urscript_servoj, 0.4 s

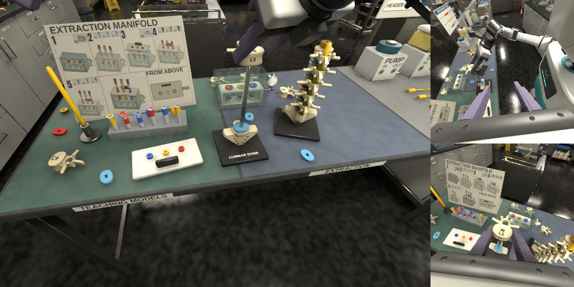R joints 91 28 -59 105 -114 87 42, 560 -31 282, 63 35 -69, 48 -88 -1, 51. L joints 120 62 -60 108 -43 89 -5, 324 145 427, 19 -70 -69, -97 -26 0, 67. Torso joints 372. Base. Head 5 46. Camera 150 7 441, 69 6 -72, 9 -100 0
servoj([1.5851, 0.4915, -1.0338, 1.8279, -1.9887, 1.5138, 0.7393]) # right
rq_move(153) # right
servoj([2.0953, 1.0844, -1.0507, 1.8787, -0.7498, 1.5506, -0.0930]) # left
rq_move(122) # left
set_torso([0.372])
set_base([0.000, 0.000, 0.0000])
set_head([0.0883, 0.8065])

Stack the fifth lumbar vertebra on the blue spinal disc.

servoj([1.5678, 0.4927, -1.0402, 1.8171, -1.9783, 1.5060, 0.7193]) # right
rq_move(172) # right
set_base([0.000, 0.000, -0.0001])
